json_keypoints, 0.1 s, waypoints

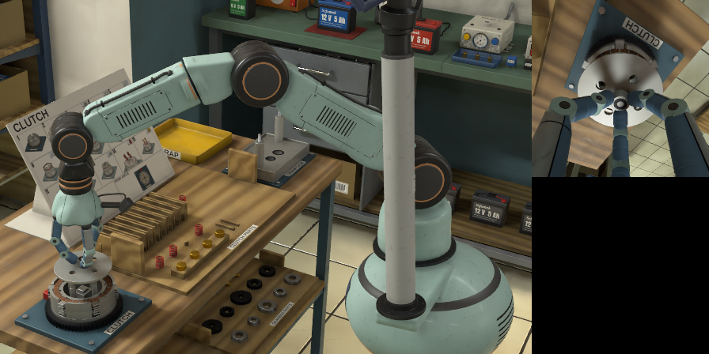R 487 398 134, 0 -1 -100, 1 100 -1, 16, tips 0 -17 146, 14 10 146, -13 8 146. Base. Camera -476 1502 1049, 41 -79 -46, -88 -47 3
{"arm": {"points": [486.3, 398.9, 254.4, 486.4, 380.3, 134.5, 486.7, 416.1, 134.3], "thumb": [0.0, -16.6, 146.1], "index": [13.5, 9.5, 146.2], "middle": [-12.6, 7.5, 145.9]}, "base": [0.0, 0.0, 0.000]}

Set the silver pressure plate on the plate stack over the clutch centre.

{"arm": {"points": [485.4, 399.0, 244.0, 485.9, 388.2, 124.1, 486.0, 409.6, 124.0], "thumb": [0.0, -5.0, 140.2], "index": [-1.5, -2.5, 137.2], "middle": [2.3, -0.5, 137.9]}, "base": [0.0, -0.3, -0.001]}
